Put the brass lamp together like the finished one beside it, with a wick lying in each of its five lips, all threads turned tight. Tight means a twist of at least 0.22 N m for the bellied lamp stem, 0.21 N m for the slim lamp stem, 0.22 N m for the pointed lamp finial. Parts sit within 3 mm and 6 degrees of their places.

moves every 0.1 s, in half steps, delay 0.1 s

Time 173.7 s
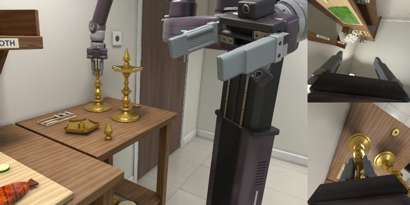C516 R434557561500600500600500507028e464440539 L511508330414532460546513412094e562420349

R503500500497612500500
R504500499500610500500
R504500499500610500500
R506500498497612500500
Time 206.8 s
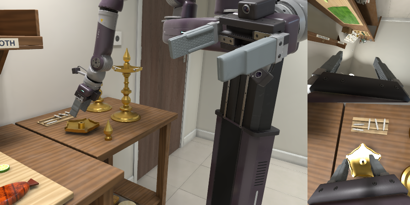C516 R428582488456589513527499596062e472463484 L511508330414532460546513412094e563420349

hold
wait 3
R502500503
R501500504
R501500504
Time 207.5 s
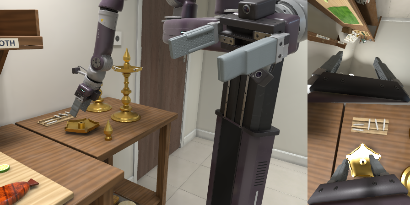C516 R428582488456589513527500596062e472463484 L511508330414532460546513412094e563420349

hold
hold
R502514506500500500480
R503528510
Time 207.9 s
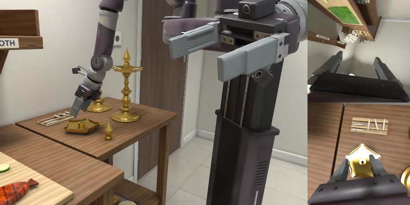C516 R428582488456589513527500596062e472463484 L511508330414532460546513412094e563420349

R503538513498500501500
R503542513
R503542510
R502536506
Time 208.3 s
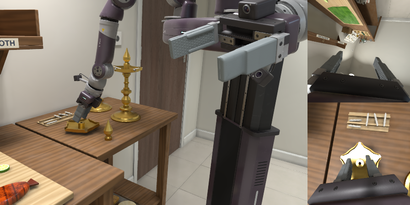C516 R429591491456589512527500596042e472471486 L511508330414532460546513412094e563420349

R501526502
R501518502
hold
hold
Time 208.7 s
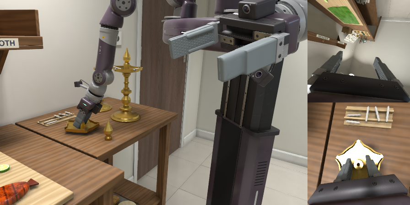C516 R429596491456589512527500596042e472477486 L511508330414532460546513412094e563420349

hold
R501500502500500500460
R501500502500500500460
R501498502500500500460
hold
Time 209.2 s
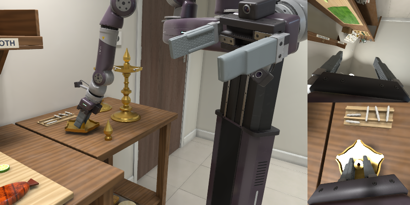C516 R429596491456589512527500596026e472477486 L511508330414532460546513412094e563420349

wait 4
R500496500
hold
hold
R500470507498504501500
R499440518497508500500
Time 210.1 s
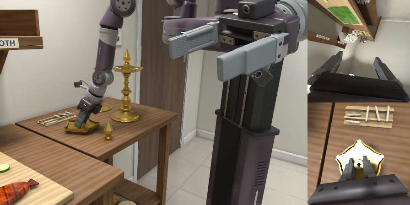C516 R429596491456589512527500596027e471477486 L511508330414532460546513412094e563420349

R494420535498520497500
R492412549498532494500
R488410557496538495500
R486414561496540495500
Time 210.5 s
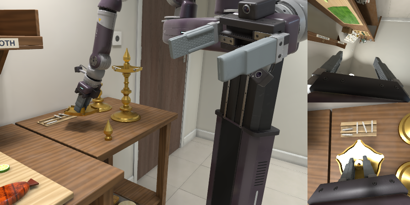C516 R428582497460590516539501592027e470463489 L511508330414532460546513412094e563420349

R486418564498540497500
R484416565500540497500
R485416567500540497500
R485418567502540499500
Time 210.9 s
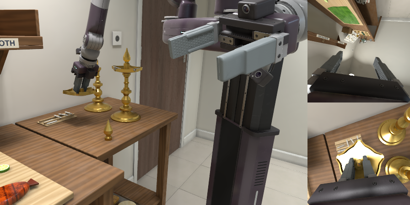C516 R424563512470592526566501575027e465446495 L511508330414532460546513412094e563420349

R487418568503540500500
R487418568503538500500
R487418568503538500500
R487418568504540502500
